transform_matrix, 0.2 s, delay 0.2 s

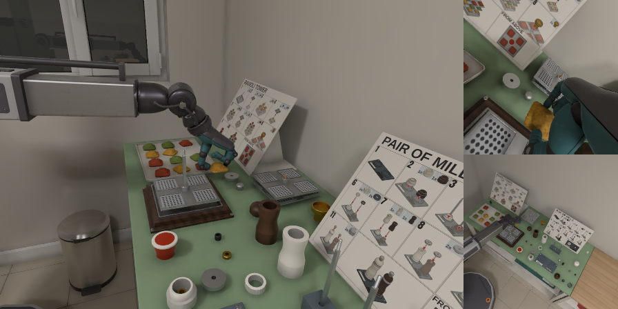R 800 163 93, -5 -5 -100, 94 35 -6, 18, tips 17 21 106, 17 76 105, 7 33 70, -8 29 64, -17 31 56. Base. Camera 791 -561 452, 6 92 -40, 100 -5 4
matrix: -0.349 0.936 -0.047 0.800 0.937 0.347 -0.048 0.163 -0.029 -0.060 -0.998 0.093; gripper: 0.018; thumb: 0.017 0.021 0.106; index: 0.017 0.076 0.105; middle: 0.007 0.033 0.070; ring: -0.008 0.029 0.064; little: -0.017 0.031 0.056
base: 0.000 0.000 0.000

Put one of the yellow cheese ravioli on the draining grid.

matrix: -0.302 0.953 -0.026 0.770 0.953 0.301 -0.042 0.102 -0.032 -0.037 -0.999 0.081; gripper: 0.003; thumb: 0.017 0.031 0.102; index: 0.018 0.066 0.102; middle: 0.007 0.032 0.070; ring: -0.008 0.028 0.063; little: -0.017 0.031 0.057
